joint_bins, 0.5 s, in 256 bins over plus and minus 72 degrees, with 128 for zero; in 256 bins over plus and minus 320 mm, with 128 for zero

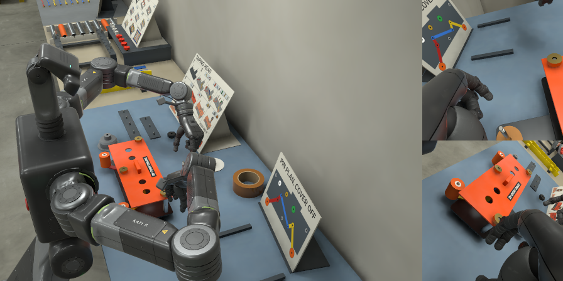R joints 101 56 -98 128 115 -55 -35, 296 -102 183, 0 0 -100, -16 99 0, 44, tips 15 17 124, 24 76 125, 6 76 125, -10 40 66, -22 39 59. L joints 93 56 -98 98 126 -61 -33, 411 169 150, -32 -11 -94, -33 94 1, 46, tips 15 -5 124, 15 -88 126, 6 -44 74, -10 -41 64, -22 -39 59. Torso joints 330. Base. Camera 11 -1030 1063, 32 76 -56, 92 -39 1

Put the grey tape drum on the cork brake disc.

128 128 128 128 128 128 128 117 128 128 128 128 128 128 128 128 128 128 128 128 128 128 128 128 128 128 128 128 128 128 150 128 131 128 130 124 128 128 125 138 128 129 129 128 128 128 128 128 128 128
